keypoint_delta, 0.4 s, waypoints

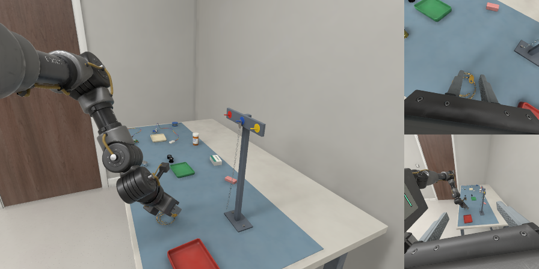R 173 -37 -25, -30 23 93, 91 -24 35, 110. L -85 476 580, 35 76 54, 78 8 -62, 35. Camera 519, 1 36 93, 100 -2 0

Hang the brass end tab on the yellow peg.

R500500500 L500504499499500501499500501
